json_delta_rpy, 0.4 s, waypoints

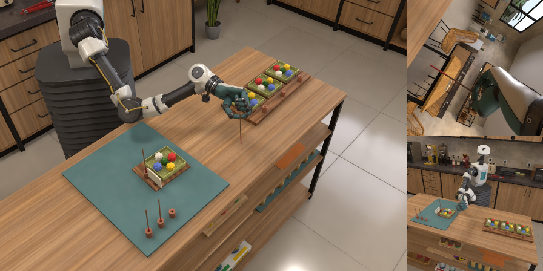R 543 -631 233, 2 -98 -21, 100 2 0, 0, tips 18 37 107, 19 51 108, 7 44 65, -10 41 58, -21 41 52. Base. Camera 262 -1537 1095, 12 70 -71, 99 -17 0

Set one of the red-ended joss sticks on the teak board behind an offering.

{"arm": {"position": {"x": 90.7, "y": 105.6, "z": -5.2}, "rotation": {"roll": 0.3, "pitch": -0.3, "yaw": 26.2}, "grip": 0.01, "thumb": {"thumb_x": 0.3, "thumb_y": 4.5, "thumb_z": -2.4}, "index": {"index_x": 0.7, "index_y": -3.1, "index_z": -2.1}, "middle": {"middle_x": -0.1, "middle_y": 0.0, "middle_z": -0.1}, "ring": {"ring_x": -0.2, "ring_y": 0.2, "ring_z": -0.3}, "little": {"little_x": 0.5, "little_y": -0.4, "little_z": 0.6}}}
